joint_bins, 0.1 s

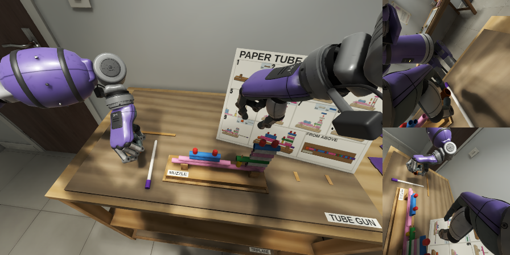R joints 133 36 -86 122 81 -59 15, 447 31 213, 25 -3 -97, 28 96 4, 13, tips 15 27 124, 15 66 126, 7 44 74, -10 41 66. L joints 95 84 -73 117 122 -90 -136, 328 284 73, 21 -32 -92, 93 36 8, 7, tips 18 -31 107, 18 -61 108, 7 -45 63, -10 -43 56. Torso joints 373. Base. Head 28 46. Camera 174 38 433, 61 33 -72, 47 -88 0

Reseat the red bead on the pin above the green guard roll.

116 127 129 113 149 130 87 35 128 128 128 128 128 128 128 128 128 128 128 128 128 128 128 128 128 128 128 0 128 128 128 128 128 128 128 128 128 128 128 128 128 128 128 128 128 128
